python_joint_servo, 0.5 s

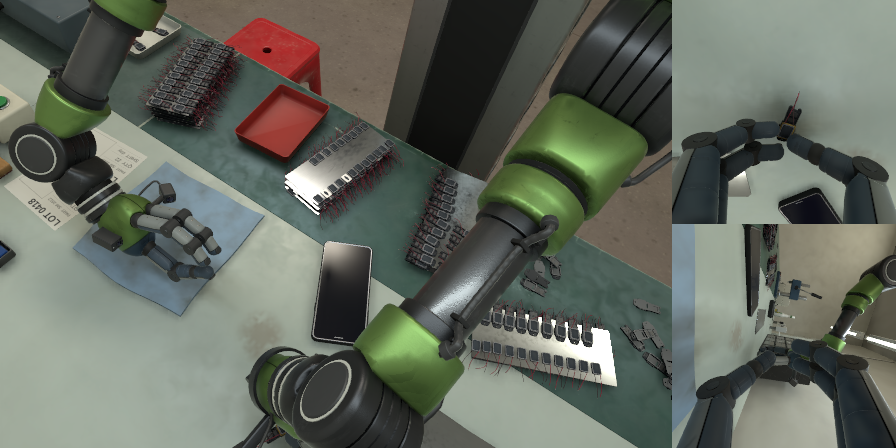R joints 16 28 15 56 -70 -155, 475 -109 86, -14 99 1, -27 -5 96, 17, tips 0 -18 145, 12 16 146, -12 16 147. L joints -8 20 52 39 -74 77, 556 93 31, 5 4 -100, -15 -99 -5, 4, tips 0 11 129, 12 -13 132, -12 -6 129. Torso joints 748. Camera 637 151 621, -49 -25 -84, -56 82 9
right.servo_j([0.272, 0.494, 0.264, 0.979, -1.217, -2.698])
right.gripper.move(0.017)
right.move_thumb(0.000, -0.018, 0.145)
right.move_index(0.012, 0.016, 0.146)
right.move_middle(-0.012, 0.016, 0.147)
left.servo_j([-0.141, 0.348, 0.908, 0.680, -1.293, 1.336])
left.gripper.move(0.004)
left.move_thumb(0.000, 0.011, 0.129)
left.move_index(0.012, -0.013, 0.132)
left.move_middle(-0.012, -0.006, 0.129)
torso.move(0.748)

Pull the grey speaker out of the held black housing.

right.servo_j([0.270, 0.517, 0.214, 0.981, -1.195, -2.719])
right.gripper.move(0.018)
right.move_index(0.012, 0.017, 0.147)
right.move_middle(-0.012, 0.017, 0.147)
left.servo_j([-0.241, 0.341, 0.943, 0.617, -1.374, 1.220])
left.gripper.move(0.000)
left.move_thumb(0.000, 0.008, 0.127)
left.move_index(0.012, -0.008, 0.129)
left.move_middle(-0.012, -0.007, 0.129)
